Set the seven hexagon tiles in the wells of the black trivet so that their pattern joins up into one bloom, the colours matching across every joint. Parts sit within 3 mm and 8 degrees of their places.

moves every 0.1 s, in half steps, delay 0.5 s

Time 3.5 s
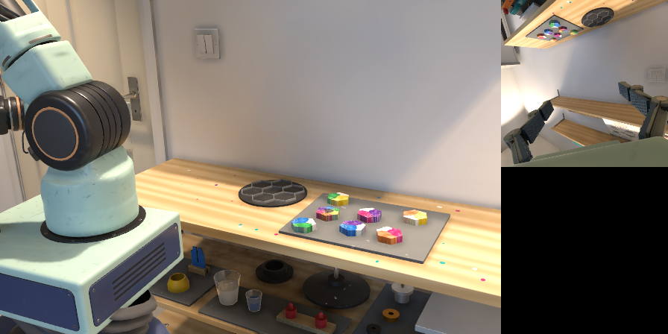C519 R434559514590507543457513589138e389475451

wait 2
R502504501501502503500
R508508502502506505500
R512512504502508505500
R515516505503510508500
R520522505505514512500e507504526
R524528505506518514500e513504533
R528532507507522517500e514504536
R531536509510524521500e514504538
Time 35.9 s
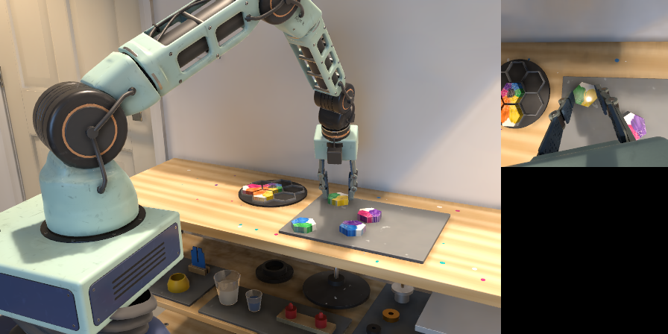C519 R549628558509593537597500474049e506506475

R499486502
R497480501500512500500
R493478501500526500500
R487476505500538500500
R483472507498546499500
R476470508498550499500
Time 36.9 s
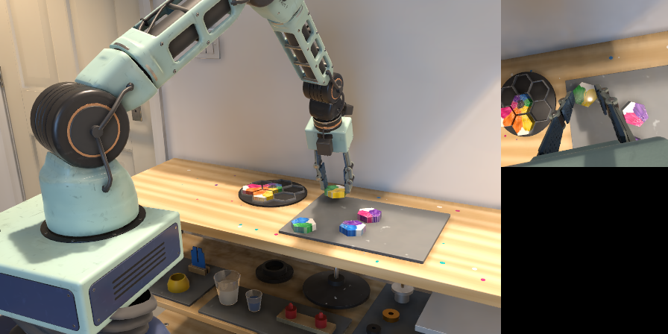C519 R548622558517592534589501454048e499500479

R442498518500550500500
R446506518498550499500
R453510519498550499500
R458512517500550500500
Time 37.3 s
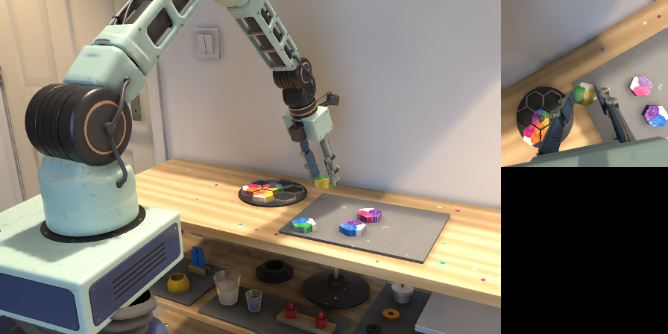C519 R539616561529593525565500424048e480493491

R464514514500550500500
R472514511500550500500
R477514511500550500500
R480514508500550500500
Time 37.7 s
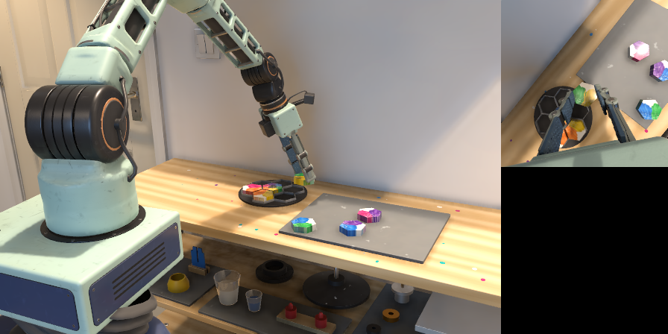C519 R527616565536593512532500405048e459496502

R485514508500548500500
R488514507500544500500
R493514505500536500500
R496512503500524500500
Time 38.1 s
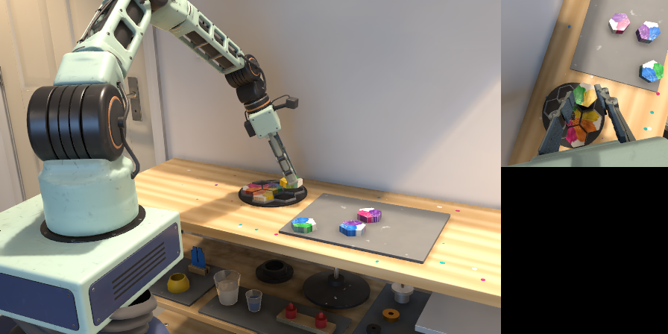C519 R520618568538592498494500400048e448505510

R497510501500514500500
R500506500
hold
hold
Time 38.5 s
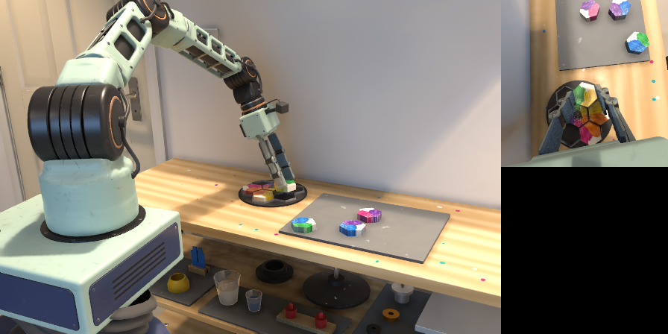C519 R517621570535592484460500409048e446517515

hold
hold
R499502502
R500506504
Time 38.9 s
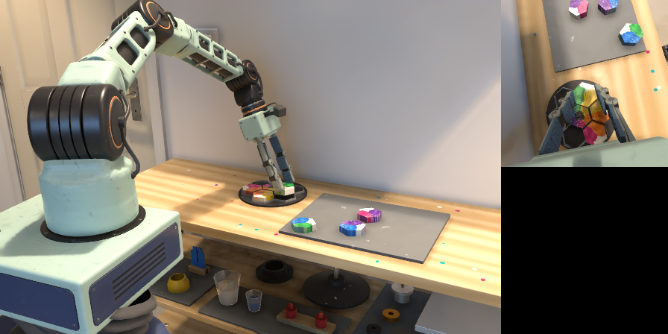C519 R516623570534592481451500413048e448522517

R501510503
R500510500
R500510500
R500510500
R500512500
R500512500
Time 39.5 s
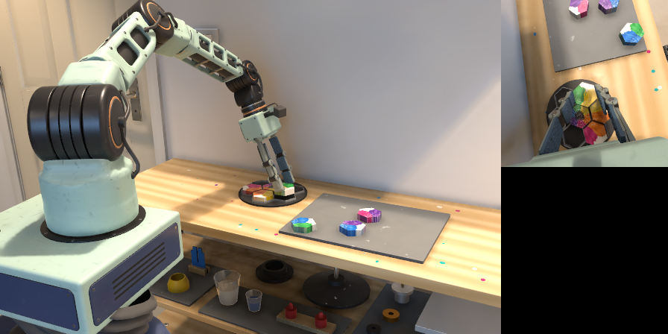C519 R516624570534592481452500412048e448523517

R499510502
hold
R500500500
hold
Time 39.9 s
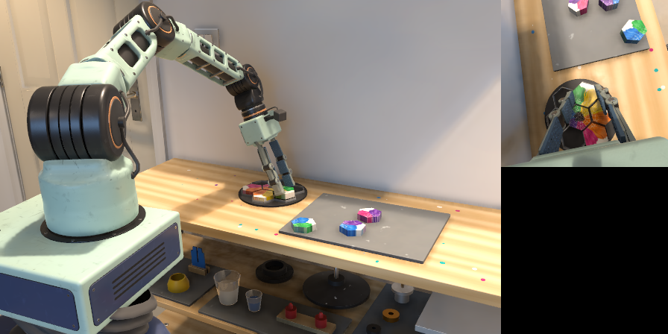C519 R516626570534592481452500412048e448524517

hold
hold
hold
hold
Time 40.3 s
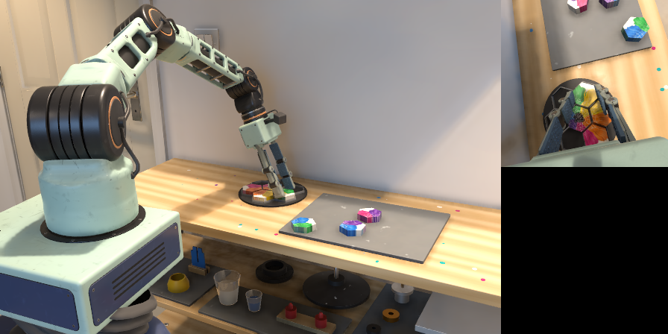C519 R516628571534592481452500412048e448525518

R500500500500500500515
hold
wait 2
R500498500
R501488498
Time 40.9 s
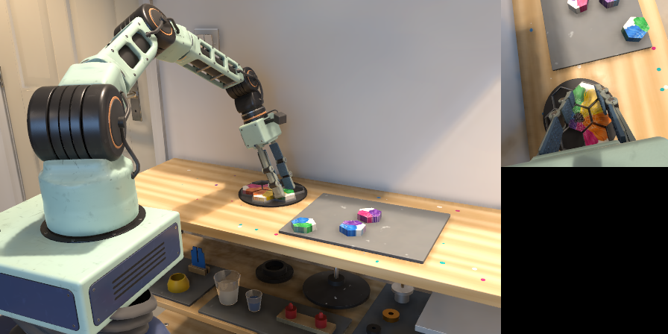C519 R516628570534592482452500412049e448525517

R500476496500498500500
R501466489500486500500
R502460479499474502500
R505458458501464503500
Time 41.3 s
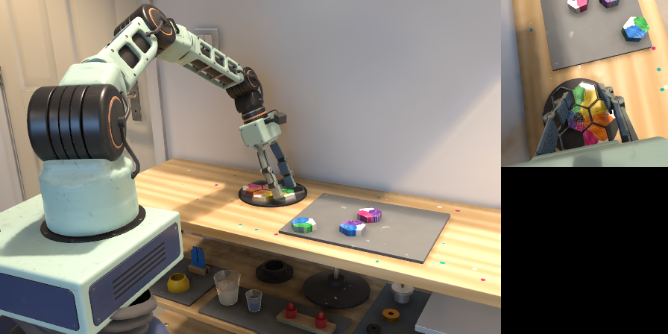C519 R516628570534592482452500412064e448525517

R508460439502456501500
R510466422500452500500
R511478414499452502500
R514490409499454502500
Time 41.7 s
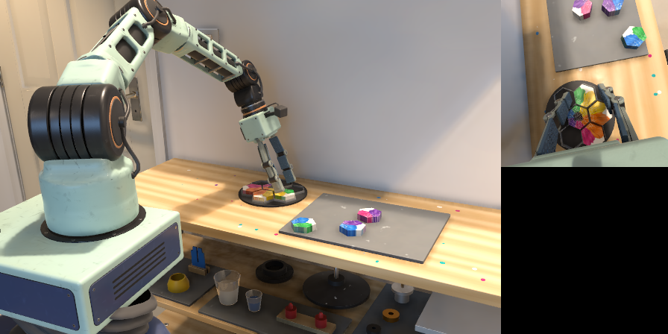C519 R517622569535592484458500409064e447520516

R514498409497454501500
R512506412497454501500
R512510421499454502500
R512512435498452504500
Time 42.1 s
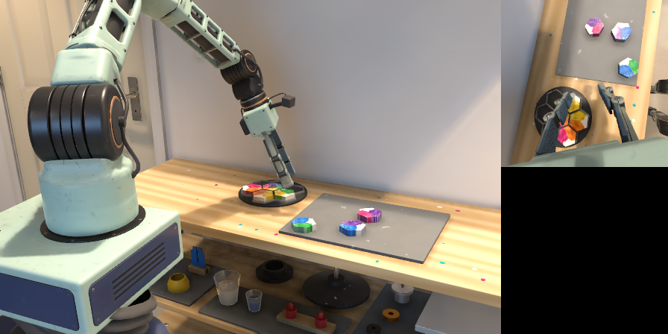C519 R519614554537593497491501400064e444499507

R510514449498454504500
R508516462497460501500
R507516472500468500500
R505516480500478500500
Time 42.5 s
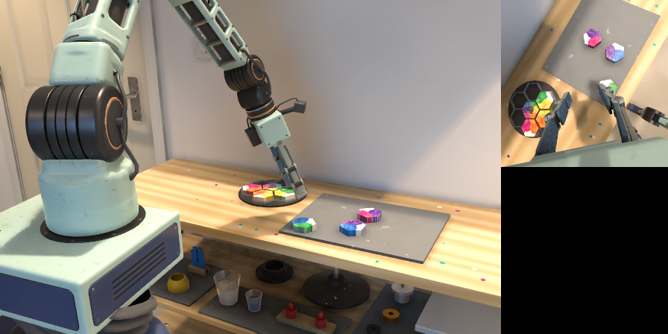C519 R521614535535593510527500404064e452483493

R503514486499488502500
R500508496
hold
R500500500500500500500
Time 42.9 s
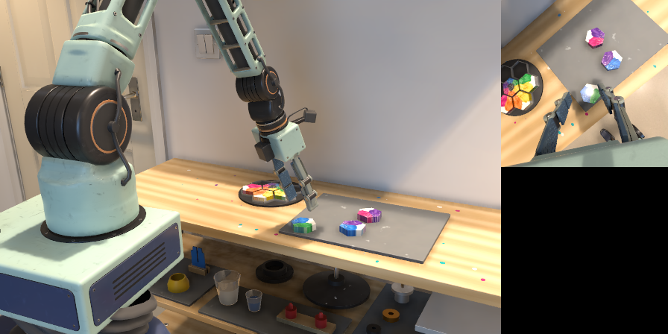C519 R523617524530593520557500418064e467477480

hold
R500504500
R502520501
R502534501500502500500
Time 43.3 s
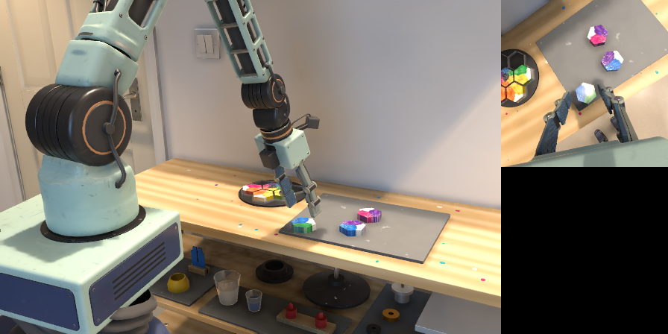C519 R524620522527594522563500422064e473477477

R502538501
R502530501
R500516500
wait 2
R498500499500500500476
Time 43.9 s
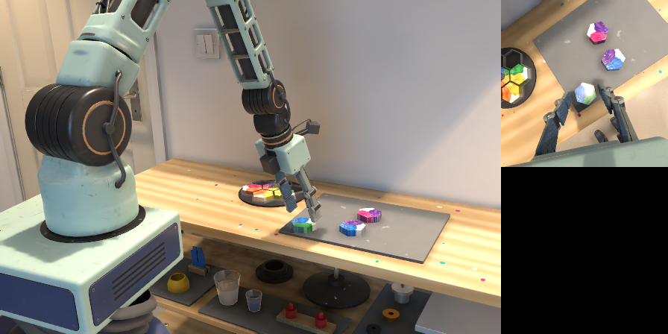C519 R524624522527594522563500422064e475480479

hold
R500500500
hold
hold
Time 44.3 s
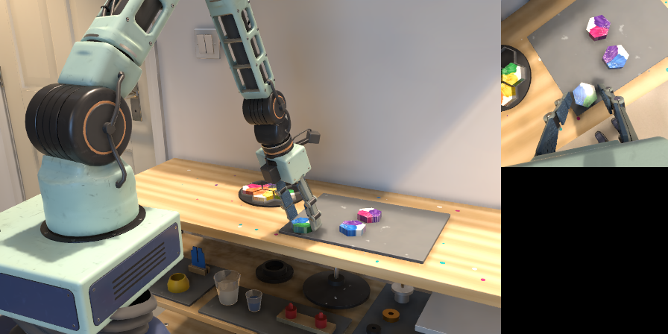C519 R524628522528594522562500422064e476483482

hold
hold
hold
R501484503
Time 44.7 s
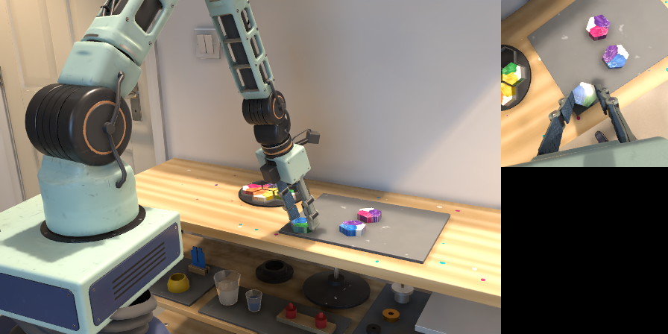C519 R524628522528594522562500422049e476482482

R500466509
R498454526500502500500
R499450551500504500500
R500454580500506500500
R499462602500506500500
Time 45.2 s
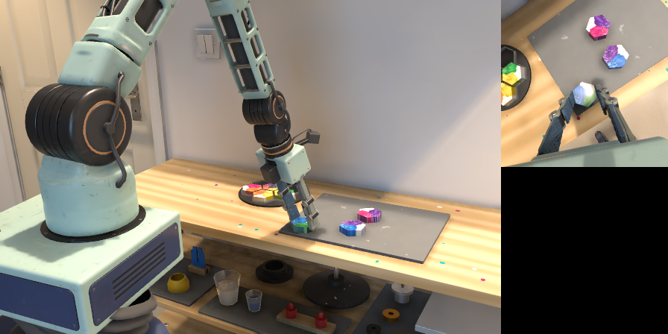C519 R524627522527594522562500422048e476482482

R497476615500506500500
R499488620501506498500
R499502620501506498500
R499510615501506498500
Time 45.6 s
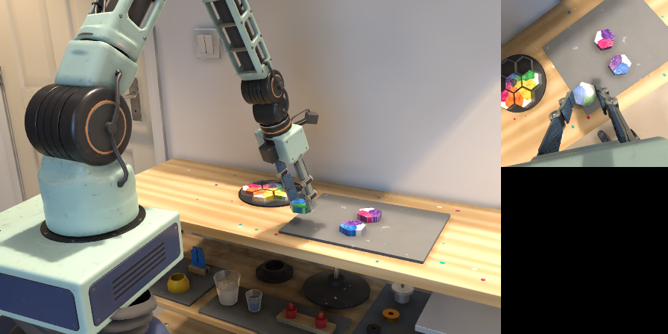C519 R524617531528594522561500421048e471478480

R499518602503506499500
R499524584503506499500
R500526563503504499500
R500526545503504499500
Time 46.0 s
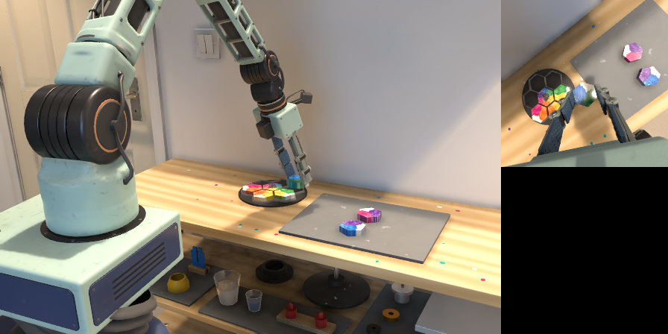C519 R524613556529594520557500418048e465484490

R501524525
R500522513
R500514504
R499504502500500500500
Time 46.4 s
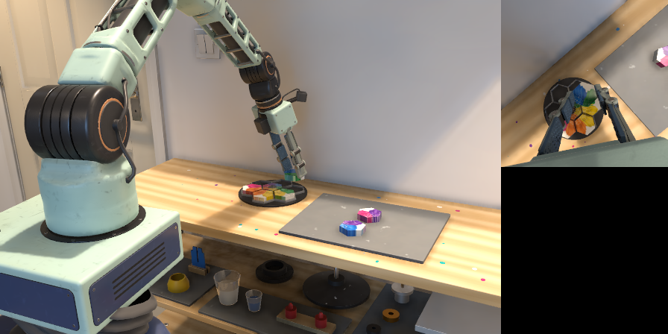C519 R523617577530594518553499415048e464499503

hold
R500500500
hold
R501502498
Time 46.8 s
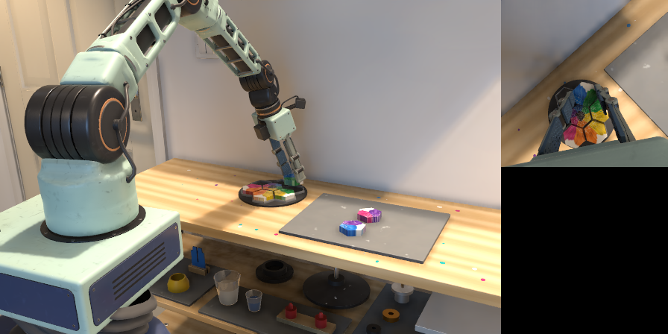C519 R523623582530594518552500414048e464506507

R499506497
R497508496
R498508499
R500510500
R500512500
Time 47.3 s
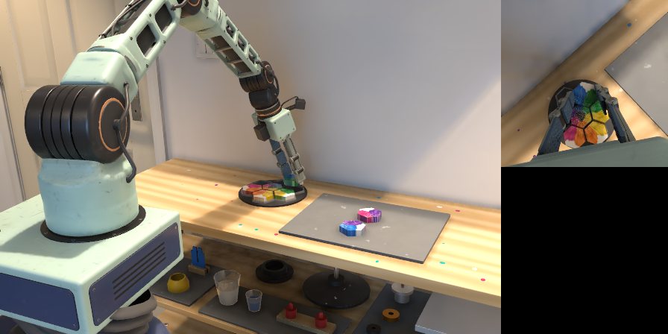C519 R523623582530594518552500414048e464507507

R500510500
R500510500
R500510500
R500512500
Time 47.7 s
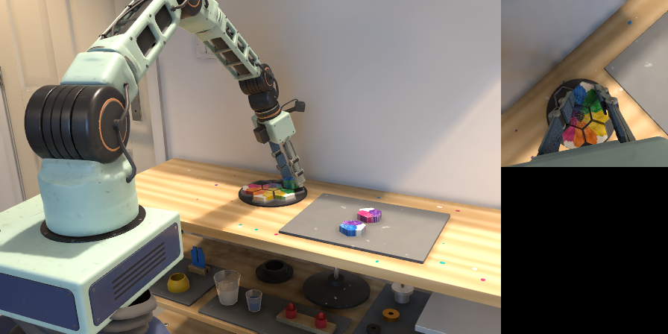C519 R523624581530594518552500414048e464507508

R500510500
hold
R500500500
hold
